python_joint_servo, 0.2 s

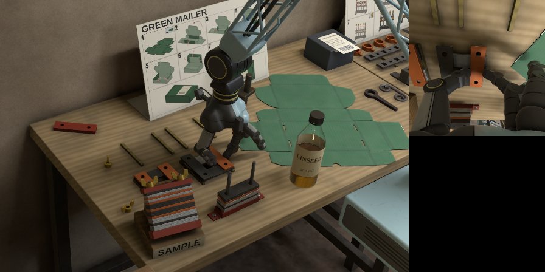R joints -38 34 -14 120 13 28 102, 559 235 28, 0 -3 -100, 3 -100 3, 24, tips 0 -25 175, 30 112 167, 0 22 177, -30 113 166. Torso joints 511. Base. Camera -395 1070 1030, 62 -51 -60, -58 -81 8
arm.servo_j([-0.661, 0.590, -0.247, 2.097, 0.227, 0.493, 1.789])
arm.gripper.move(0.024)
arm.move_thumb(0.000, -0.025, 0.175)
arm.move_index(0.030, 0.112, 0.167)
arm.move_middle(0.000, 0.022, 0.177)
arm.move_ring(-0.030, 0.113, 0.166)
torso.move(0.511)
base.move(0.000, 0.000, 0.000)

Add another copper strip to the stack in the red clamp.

arm.servo_j([-0.661, 0.550, -0.247, 2.097, 0.194, 0.528, 1.747])
arm.gripper.move(0.010)
arm.move_thumb(0.000, -0.013, 0.171)
arm.move_index(0.030, 0.104, 0.172)
arm.move_middle(0.000, 0.004, 0.170)
arm.move_ring(-0.030, 0.105, 0.171)
